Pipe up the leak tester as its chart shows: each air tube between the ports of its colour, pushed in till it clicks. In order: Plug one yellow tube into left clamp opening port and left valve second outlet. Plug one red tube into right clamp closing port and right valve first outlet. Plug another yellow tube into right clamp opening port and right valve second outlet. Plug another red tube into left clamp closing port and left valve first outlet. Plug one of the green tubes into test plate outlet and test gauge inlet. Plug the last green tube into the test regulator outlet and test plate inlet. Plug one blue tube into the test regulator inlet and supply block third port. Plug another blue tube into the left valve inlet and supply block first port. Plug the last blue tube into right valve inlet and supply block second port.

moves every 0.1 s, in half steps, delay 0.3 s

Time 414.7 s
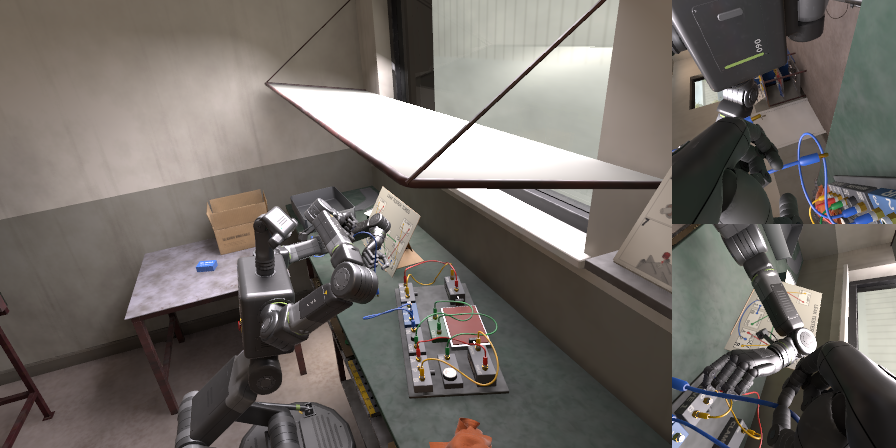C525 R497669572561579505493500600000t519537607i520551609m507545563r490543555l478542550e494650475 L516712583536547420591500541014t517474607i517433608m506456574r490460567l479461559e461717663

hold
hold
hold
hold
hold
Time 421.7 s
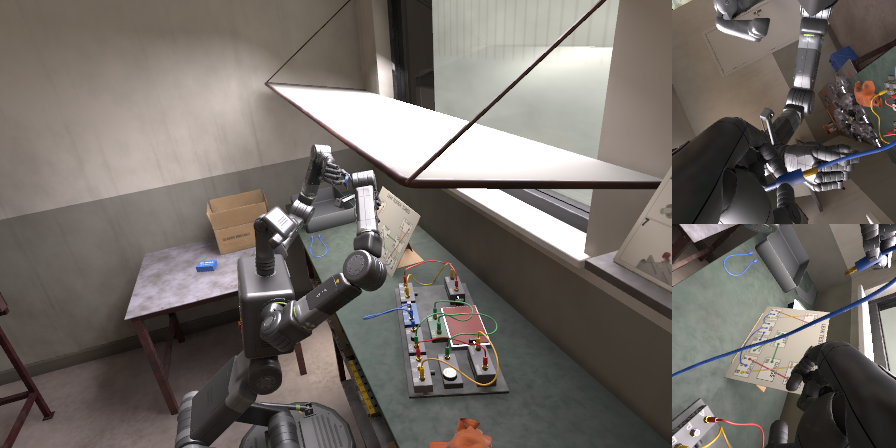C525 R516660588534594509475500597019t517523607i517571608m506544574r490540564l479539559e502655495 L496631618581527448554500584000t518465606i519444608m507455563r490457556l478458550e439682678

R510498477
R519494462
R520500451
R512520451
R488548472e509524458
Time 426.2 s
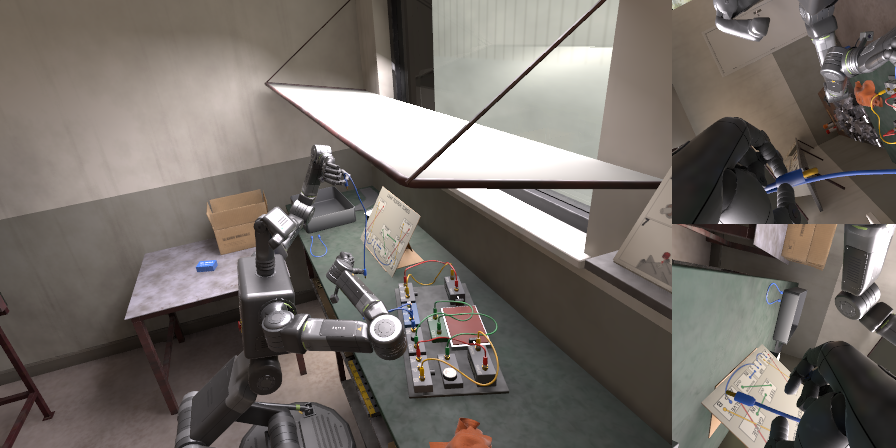C525 R495709589566547558434500575013t517527606i517567608m506544574r490540566l478539559e512696474 L496631618581527448554500584000t518465606i519444608m507455563r490457556l478458550e440682678

hold
R502508506
R506518515
R511530526
R515532531499500498500
R518534535
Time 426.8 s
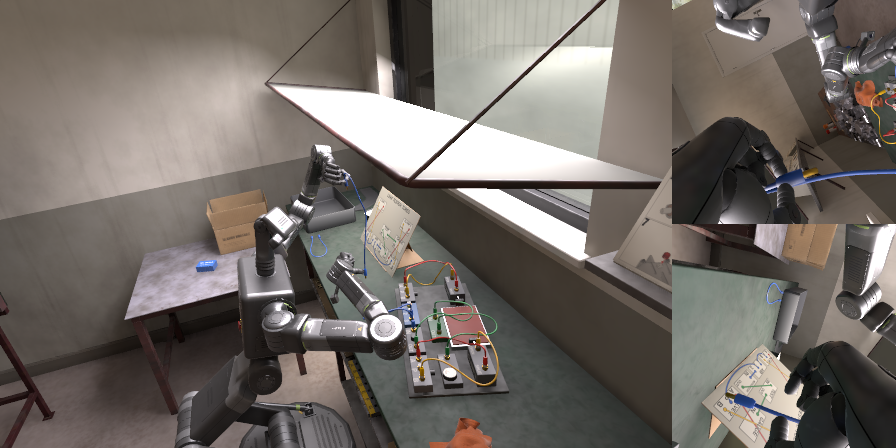C525 R496711590566548558434500575013t517527606i517567608m506544574r490540566l478539559e513698475 L496631618581527448554500584000t518465606i519444608m507455563r490457556l478458550e440682678

R521532538
R523528537498500501500
R526524536
R527516532
R524510527
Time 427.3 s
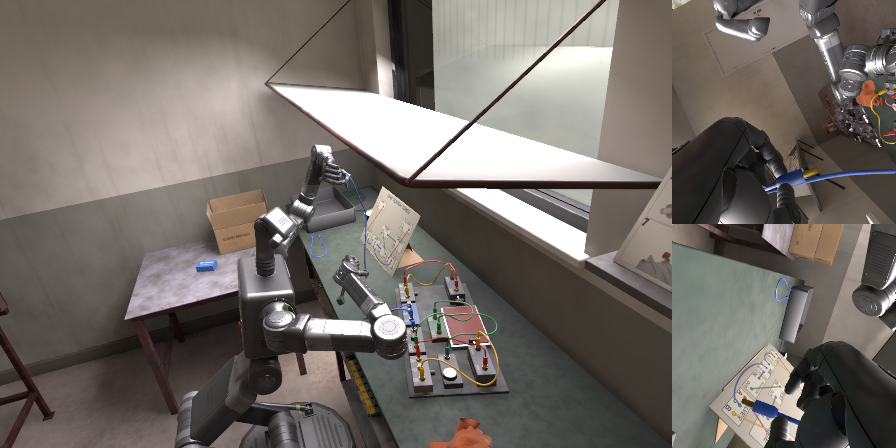C525 R501719599566548558434501575013t517527606i517567608m506543574r490540566l478539559e514704483 L496632618581527448554500584000t518465606i519444608m507455563r490457556l478458550e440682678

R519504518
R516502512t500503500i500497500
R510500508t500505500i500495500
R505498505
R502498501i500495500
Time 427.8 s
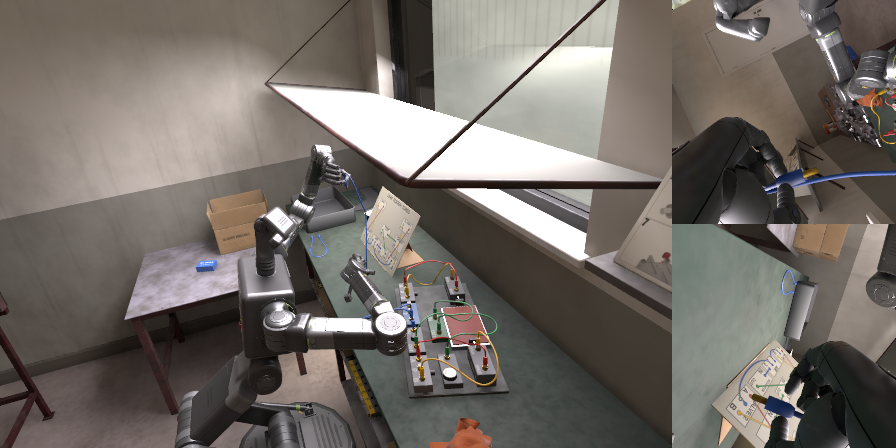C525 R507722606566548557434502575012t517528606i517566608m506543574r490540566l478539559e515705488 L496631618581527448554500584000t518465606i519444608m507455563r490457556l478458550e440682678

R502498499t500502500i500495500
R500498500i501495500
Rt500502500i501495500
R500496500t500499499i500499499
Rt501508496i501491495m500500499r500500499l500501499
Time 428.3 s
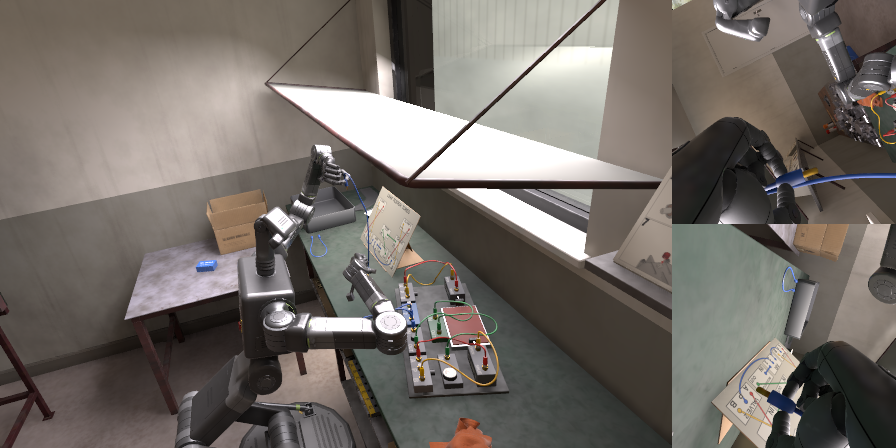C525 R508722607566548557434502575004t517533607i518559608m506543574r490540566l478539559e515705488 L496631618581527448554500584000t518465606i519444608m507455563r490457556l478458550e440682678

R500498500t502517491i503484490m500500497r500500497l501501498
Rt503522487i504480486m500500497l501501497
R499498498i504481487m500500497r500500497
Rm500500497r500500497l501500498
Rm500500497r500500497l500500498 Lt504481488i505520485
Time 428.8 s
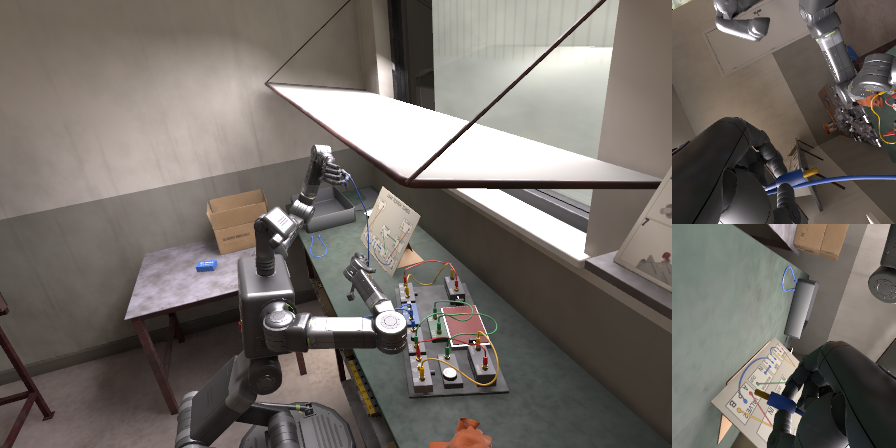C525 R508722608566548557434502575000t517534605i519555607m506544572r490540564l479540558e515705489 L496631618581527448554500584000t518465606i519444608m507455563r490457556l478458550e440682678

R499498498t503520489m500500497r500500497l500500498
hold
Rt503520488i504480486m500500497r500501497l500501498
hold
Rm500500497
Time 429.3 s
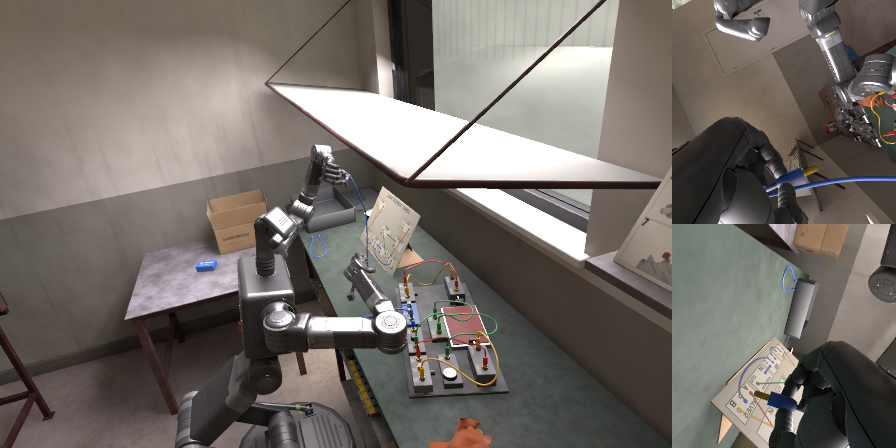C525 R508722608566548557434502575000t517536605i519556607m506544568r490540560l479540554e515705489 L496631618581527448554500584000t519465606i519444607m507455563r490457556l478458550e440682678

Rt504518490i504482488m500500499r500501500
Rt503508497i501492495m500500504r500500502l500500502
Rt502498501i499504499m500501507r500499506l500499503
Rt501495503i499507500m500500508r500499505l501498506
Rt501494502i499507500
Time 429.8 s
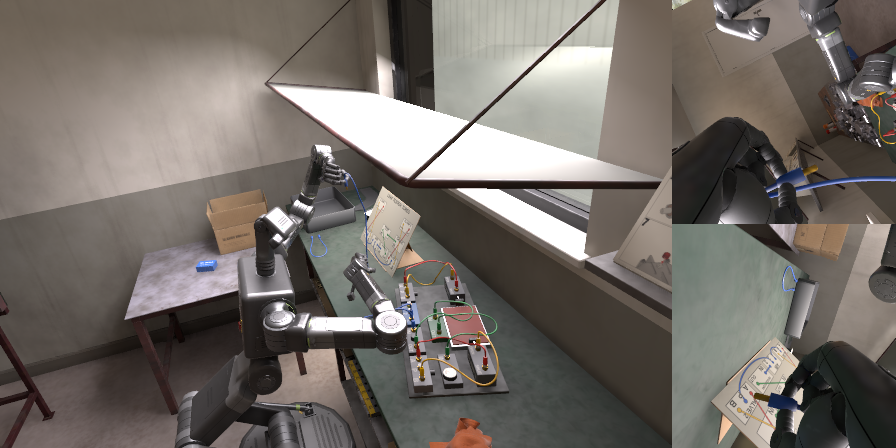C525 R508722608566548557434502575000t516536605i519556608m506544566r490541558l478541553e515705489 L496631618581527448554500584000t520465606i519444607m507455563r490457556l478458550e440682678

Rt501496500m500500503r500500502l500500504
Rt500499499i500501500r500500502
Rt500501499r500500502l500500501
R497498497i500499500r500500502
R497496495499500502500e500486500
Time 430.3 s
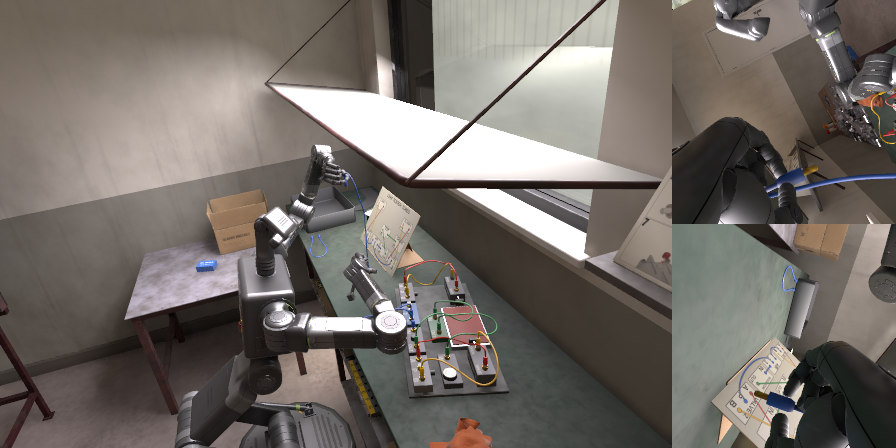C525 R508722608566548557434502575009t518530607i518564608m507544574r490540564l478539559e515705489 L496631618581527448554500584000t520465606i519444607m507455563r490457556l478458550e440682678

R495496495495500505500
R495496495495500505500
R495498495495500505500 Lt501481489
hold
hold
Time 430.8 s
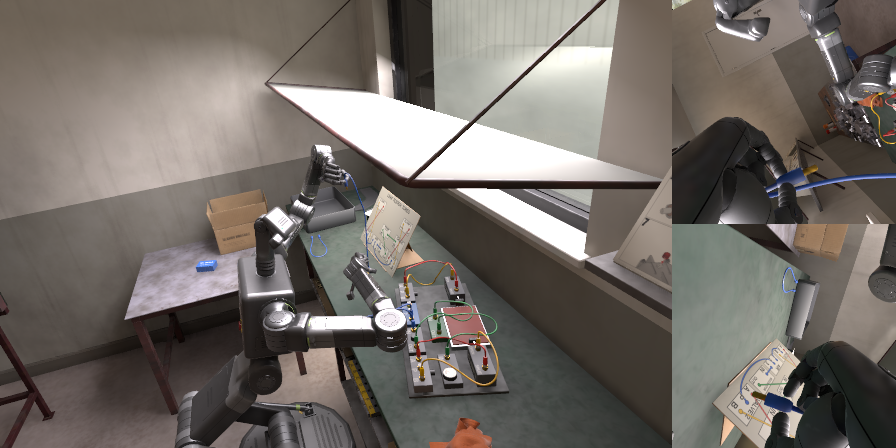C525 R508722607565551556434502575008t518531606i518563608m507544574r490540566l479539560e515702489 L496631618581527448554500584000t520465606i519444607m507455563r490457556l478458550e440682678

hold
Rt500504500i501495500
hold
Ri501495500
Rt500502500i500495500
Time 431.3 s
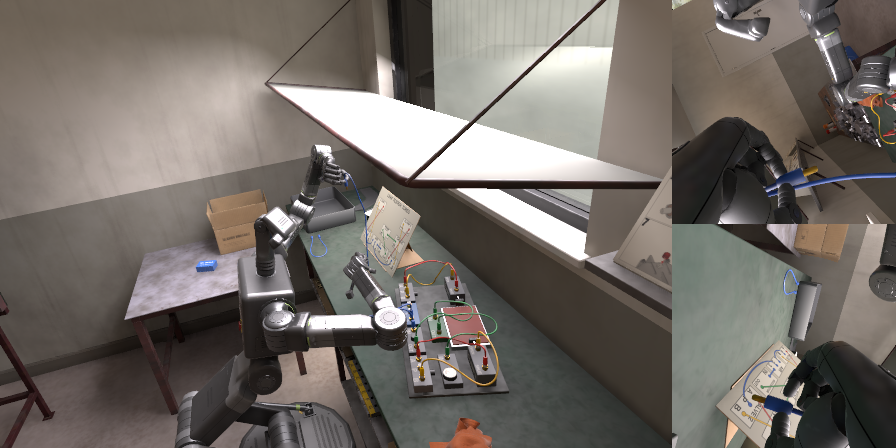C525 R507722607564553555434502575007t518532606i518562608m507544574r490540566l479539560e515701489 L496631618581527448554500584000t519465606i519444607m507455563r490457556l478458550e440682678

Rt500502498i500495498r500500499
Rt501511494i502488493m500500497r500500497l500500498
Rt502519488i504482487l501500497
Rt503520487i505481486m500500497r500500497
Rt502519488i504481487m500500497r500500497l501501497
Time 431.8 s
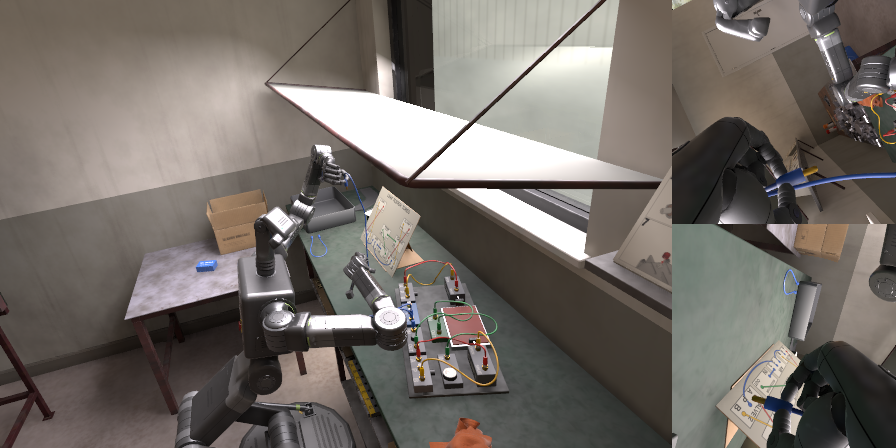C525 R507722607564553556434502575002t517534606i518557608m507544574r490540566l479539560e515701489 L496631618581527448554500584000t519465606i519444607m507455563r490457556l478458550e440682678

Rt501515492i503485491m500500497r500500497
Rt501510495i502489494m500500497r500500497l500500498
Rm500500497r500500497l500500498
Rm500500497l500500498
Rm500500497r500501498l500501498
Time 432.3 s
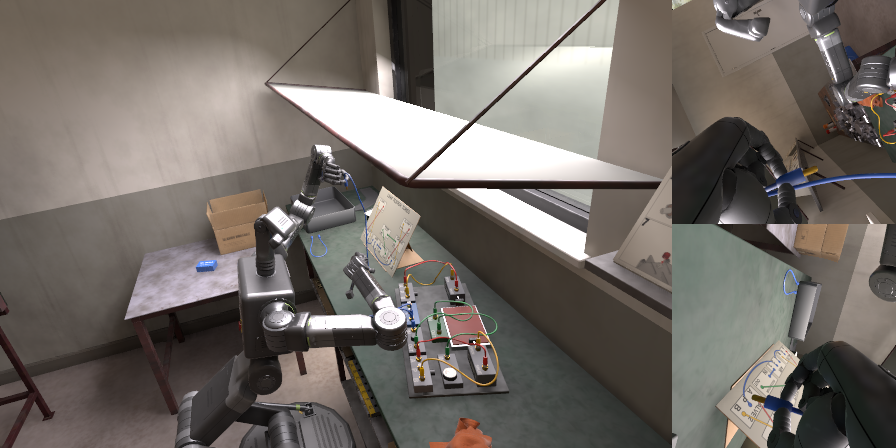C525 R507722607564553556434502575001t518535606i518557608m507544568r490540560l479540555e515701489 L496631618581527448554500584000t519465606i519444607m507455563r490457556l478458550e440682678

hold
Rm500501498r499501499l500501498
R504492491500502500500 L502506491501498504500
R514484482498506501500r500501499l500501499 L505518482504494507500
R527474468498512501500 L513532472506486515500
R536464457496518501500 L517542464510480520500e489496505
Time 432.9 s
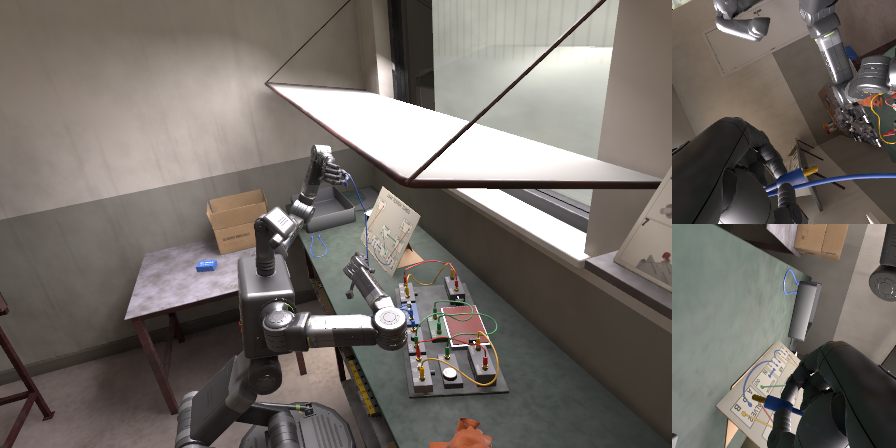C525 R507722607564553556434502575001t518535606i518557608m507544564r490541557l479541552e515701489 L496631618581527448554500584000t519465606i519444607m507455563r490457556l478458550e440682678

R548456441495526503500r499501499 L527554462511474526500e491490505
R555450429493536506500 L534564464512468530500
R561454419492544508500 L544568472513462532500
R564460414494552508500r500501500 L552570480515458533500
R564466414496556509500t501512493i503487491 L558564493515456531500
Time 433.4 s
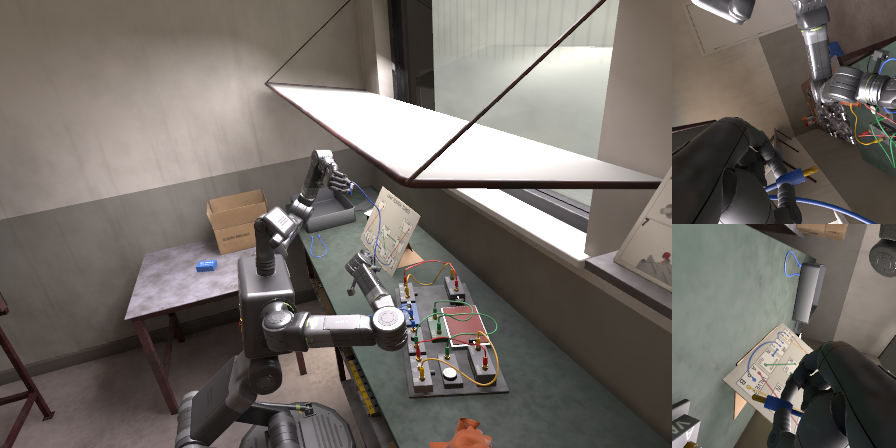C525 R516715597571556544446503584001t518535606i518557608m507545563r490542556l478542551e513694480 L501643612582543463540502591000t519465606i519444607m507455563r490457556l478458550e438680678

R561462417499556511500t501514492i503485490 L561562502514452529500
R562450421501556510500t502517490i504483488e485462477 L560560509515450525500e517472479
R564436423503554510500t502519489i504481487e485456481 L563564510514450521500e518476481
R561430428505548509500t502521487i504479485 L561572502513448517500e525478477
R557434435504538507500t502519488i504481486 L562582493512446515500
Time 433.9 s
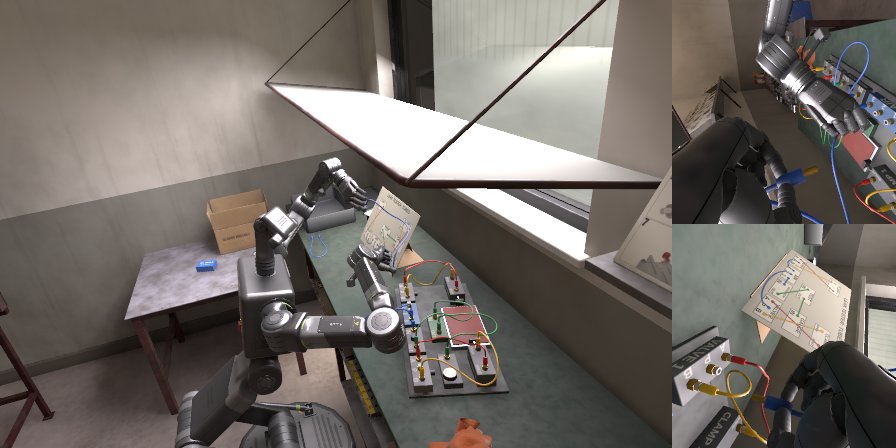C525 R531707577577562512483503598001t518535606i519557608m507545563r490543556l478542551e511689473 L514659611575566496508498600000t519465606i519444607m507455563r490457556l478458550e441676675

R549450443503526505500i504480485 L559590482511448509500
R544468449501514502500t502515491i503484489m500500499r500501499l500500499 L555596475509450504500
R529490463500506500500t501511494i502488492 L547600467507454496500
R515508479t501509495i502489493 L543602461504458493500e547510467
R504514493 L540608458501464487500e549520468
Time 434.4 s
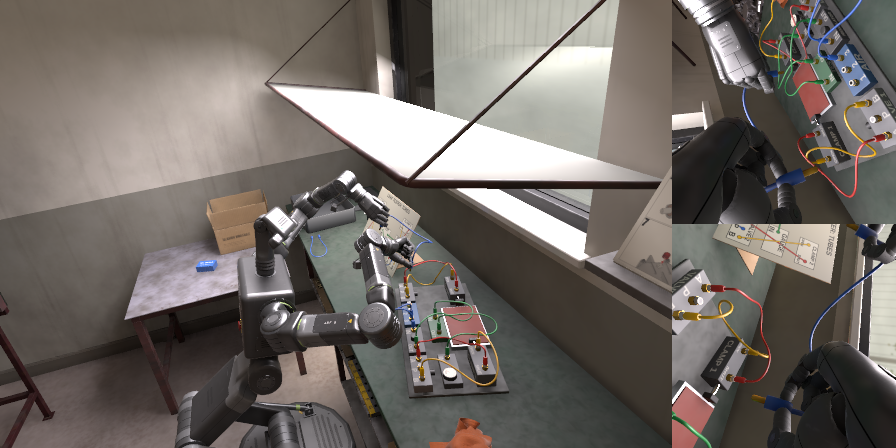C525 R547692558571569485520500598001t518535606i519557609m507545563r490543556l478542551e507681467 L530681612556575536461485591000t519465606i519444607m507455563r490457556l478458550e450672668

Rl500500501 L538614457498468484500e549534468
Rt501510495 L531612461493476483500
L523602469491484484500
L515590479492488486500
L511576487492492488500
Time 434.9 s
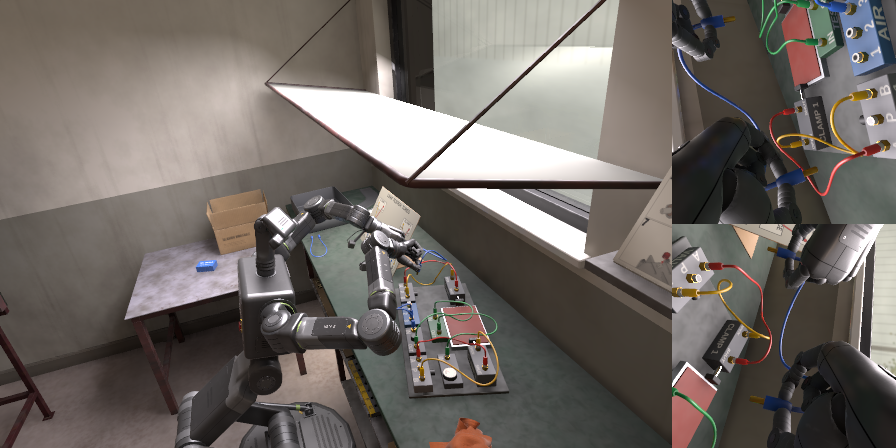C525 R551693554571568484522500598001t518535606i521557609m507545562r490544555l478542550e506682464 L541708603546570554433488573000t519465606i519444607m507455563r490457556l478458550e462678660

L504556493495496491500
L499540496497498495500e504524501
L498520499t502478486i505520486
L498508501499500498500
hold
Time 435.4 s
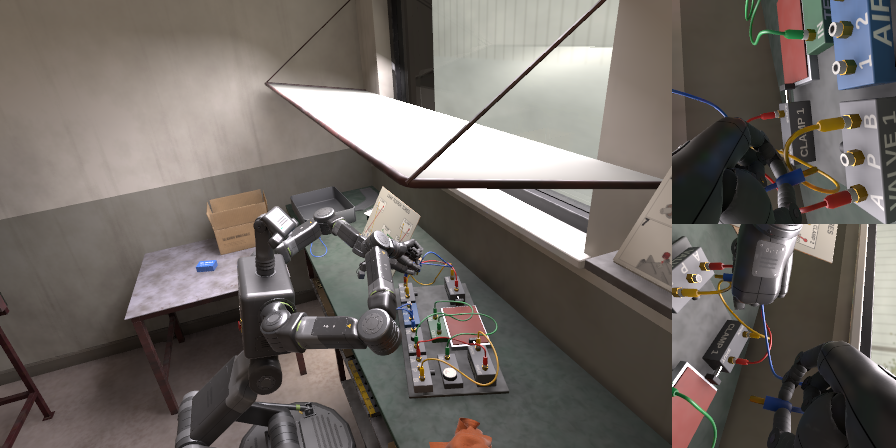C525 R550693554571568484522500598001t518535606i521557609m507545562r490544555l477542551e506682464 L545728599549568554427499568000t519465606i519444607m507455563r490457556l478458550e466689659

L498498501
hold
hold
hold
hold
R497498503t503510495l501500500 L499498502
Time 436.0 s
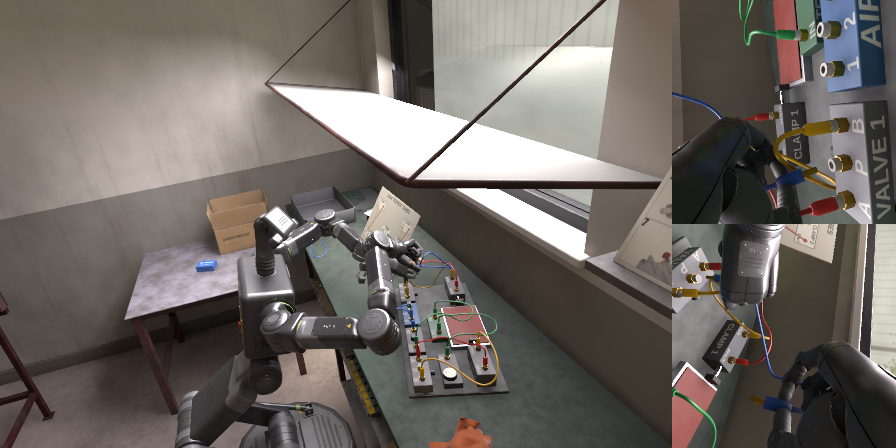C525 R550693554571568484522500598001t517535606i521557609m507545562r490544555l477542551e506682464 L545730599550568554426500568000t518465606i519444608m507455563r490457556l478458550e466690659

hold
hold
hold
hold
hold
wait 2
